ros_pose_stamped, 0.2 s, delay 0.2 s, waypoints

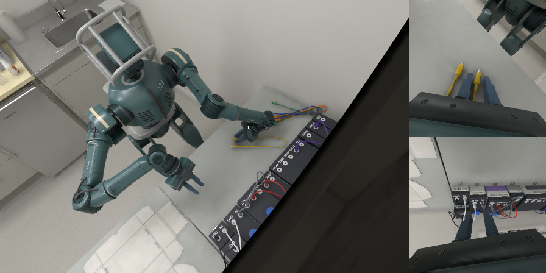R 505 -127 241, 55 15 -82, -27 96 0, 25. L 372 228 15, -50 -53 -69, -72 69 0, 25. Base. Camera 842 -210 1039, -50 27 -82, 69 70 -19
right_pose: {position: {x: 0.5047, y: -0.1271, z: 0.2414}, orientation: {x: -0.129, y: 0.946, z: 0.040, w: 0.294}}
right_gripper: {position: 0.0253}
left_pose: {position: {x: 0.3716, y: 0.2277, z: 0.0155}, orientation: {x: 0.361, y: -0.844, z: 0.155, w: 0.365}}
left_gripper: {position: 0.0249}
base: {forward: 0.0000, left: 0.0000, turn_left: 0.000}

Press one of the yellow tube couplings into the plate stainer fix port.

right_pose: {position: {x: 0.5049, y: -0.1269, z: 0.2419}, orientation: {x: -0.130, y: 0.945, z: 0.039, w: 0.296}}
left_pose: {position: {x: 0.3715, y: 0.2276, z: 0.0125}, orientation: {x: 0.362, y: -0.845, z: 0.154, w: 0.363}}
left_gripper: {position: 0.0000}
base: {forward: 0.0000, left: 0.0003, turn_left: 0.000}
